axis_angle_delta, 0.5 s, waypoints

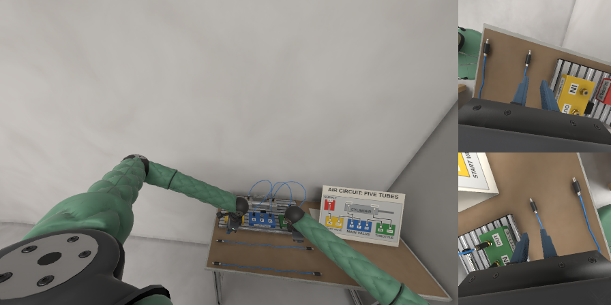R 713 -45 90, 20 -27 -94, -96 -27 -12, 24. L 564 302 92, -11 24 -96, 90 44 1, 24. Base. Camera 142 49 907, 73 43 -53, 50 -86 0

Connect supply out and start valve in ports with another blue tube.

right position: 0.4 -2.8 -0.6; rotation: -0.49 0.43 0.76 12.5
left position: -2.3 -0.7 -0.7; rotation: 0.85 0.51 -0.09 6.4
